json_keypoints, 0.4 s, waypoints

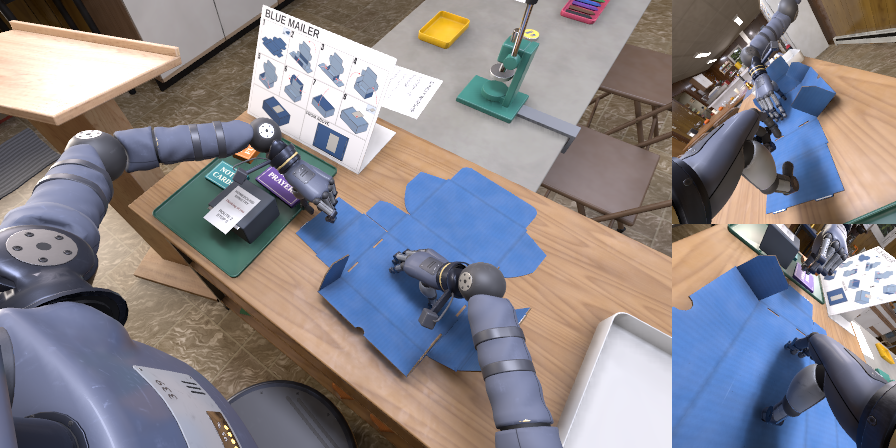R 531 1 15, 2 2 -100, 7 100 2, 96, tips 16 -9 122, 21 106 124, 4 106 125, -13 107 121, -28 104 102. L 486 247 72, 4 -30 -95, -12 95 -30, 26, tips 16 -18 106, 16 -75 107, 6 -43 74, -10 -40 66, -22 -39 60. Base. Camera 213 -135 794, 34 41 -85, 73 -68 -4
{"right": {"points": [528.8, -1.7, 135.4, 526.9, -56.7, 14.1, 534.5, 59.0, 16.9], "thumb": [15.7, -8.9, 122.3], "index": [21.0, 105.7, 124.2], "middle": [4.1, 106.1, 125.3], "ring": [-12.8, 107.0, 121.4], "little": [-28.0, 104.1, 102.4]}, "left": {"points": [481.4, 283.0, 186.7, 483.2, 268.6, 65.4, 488.7, 225.4, 79.2], "thumb": [16.3, -18.5, 106.3], "index": [16.3, -74.8, 107.2], "middle": [6.5, -43.5, 74.3], "ring": [-9.9, -40.3, 66.0], "little": [-21.5, -39.0, 59.6]}, "base": [0.0, 0.0, 0.000]}

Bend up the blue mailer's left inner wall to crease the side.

{"right": {"points": [528.6, -2.4, 126.2, 525.7, -55.1, 6.3, 532.2, 49.7, 6.1], "thumb": [15.8, -8.3, 122.5], "index": [20.6, 105.5, 124.2], "middle": [5.1, 99.1, 127.4], "ring": [-12.8, 107.1, 121.1], "little": [-28.6, 104.5, 101.9]}, "left": {"points": [508.0, 305.2, 138.8, 508.7, 305.4, 16.6, 511.9, 260.6, 25.1], "thumb": [16.4, -18.5, 106.3], "index": [16.1, -74.9, 107.2], "middle": [6.5, -43.5, 74.4], "ring": [-9.9, -40.5, 66.6], "little": [-21.0, -38.9, 59.9]}}
